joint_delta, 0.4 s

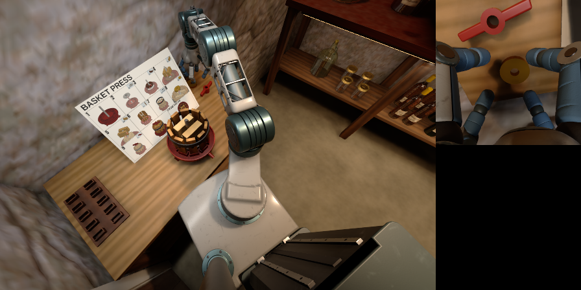R joints 36 -27 58 51 -3 70 -58, 714 -171 80, 1 2 -100, 62 78 2, 70, tips 0 -44 157, 43 0 157, 0 45 157, -43 0 157. Torso joints 584. Base. Camera -4 129 737, 40 -25 -88, -52 -85 0

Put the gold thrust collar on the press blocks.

R425566585399526520514504t500498501i502500501m500501501r496500501
